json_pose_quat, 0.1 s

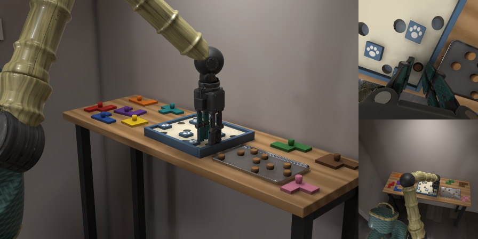R 665 -342 49, 1 0 -100, -5 -100 0, 31. Base. Camera -530 -1276 597, 71 63 -31, 66 -75 -1
{"arm": {"position": [0.665, -0.342, 0.049], "rotation": [0.002, 1.000, -0.023, 0.003], "gripper": 0.031}, "base": [0.000, 0.000, 0.000]}

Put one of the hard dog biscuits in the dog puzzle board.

{"arm": {"position": [0.665, -0.342, 0.048], "gripper": 0.032}}
